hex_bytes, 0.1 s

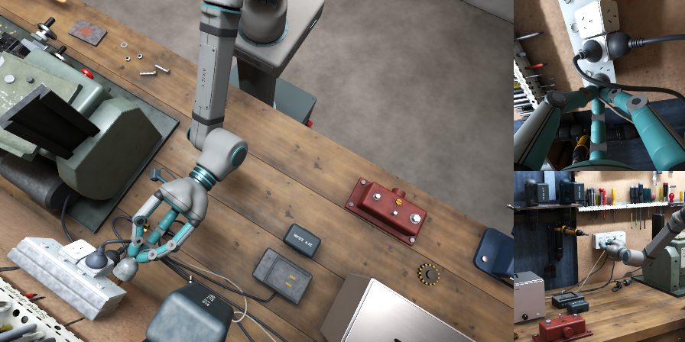R -235 614 1, -59 -6 -80, 52 74 -43, 2, tips 0 -12 180, 5 8 180, -10 3 179. Camera 867, 0 96 27, 100 0 0

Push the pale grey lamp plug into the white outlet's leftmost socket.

81C7FA807800800800FFF800800800800800800800800800
